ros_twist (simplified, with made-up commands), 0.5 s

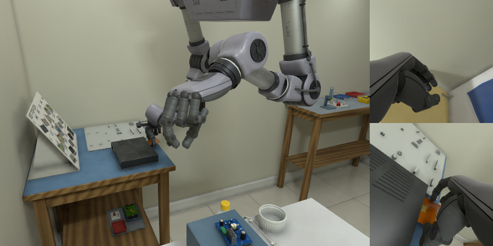R 80 -394 16, -10 0 -100, -33 -94 4, 30, tips 15 16 109, 24 78 110, 5 45 63, -12 43 56, -28 41 51. L 437 314 372, 35 14 -93, -94 10 -33, 14, tips 15 -32 124, 22 -62 125, 5 -61 126, -11 -40 66, -27 -37 60. Base. Camera 702 666 566, -58 -74 -34, -79 62 1

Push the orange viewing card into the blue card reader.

right_twist: {linear: {x: 0.018, y: -0.003, z: -0.012}, angular: {x: -0.02, y: -0.16, z: 0.00}}
right_gripper: {position: 0.015}
right_thumb: {thumb_x: 0.000, thumb_y: 0.000, thumb_z: 0.000}
right_index: {index_x: 0.000, index_y: 0.000, index_z: 0.000}
right_middle: {middle_x: 0.000, middle_y: 0.000, middle_z: 0.000}
right_ring: {ring_x: 0.000, ring_y: 0.000, ring_z: 0.000}
right_little: {little_x: 0.000, little_y: 0.000, little_z: 0.000}
left_twist: {linear: {x: 0.000, y: 0.000, z: 0.000}, angular: {x: 0.00, y: 0.00, z: 0.00}}
left_gripper: {position: 0.014}
left_thumb: {thumb_x: 0.000, thumb_y: 0.000, thumb_z: 0.000}
left_index: {index_x: 0.000, index_y: 0.000, index_z: 0.000}
left_middle: {middle_x: 0.000, middle_y: 0.000, middle_z: 0.000}
left_ring: {ring_x: 0.000, ring_y: 0.000, ring_z: 0.000}
left_little: {little_x: 0.000, little_y: 0.000, little_z: 0.000}
cmd_vel: {linear: {x: 0.000, y: 0.000}, angular: {z: 0.000}}
